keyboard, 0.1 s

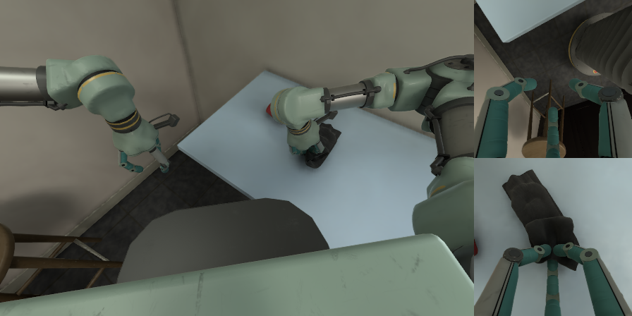R 232 493 366, 46 87 16, -12 23 -97, 6, tips 0 -12 144, 9 4 143, -10 5 144. L -227 433 275, 0 100 0, 86 0 -52, 60, tips 0 38 147, 33 -19 147, -33 -19 147. Base. Head -8 56. Camera 1365, 0 83 56, 100 0 0

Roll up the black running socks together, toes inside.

R> d5 r5 w4 k1 q2 j3 x6 L> x1
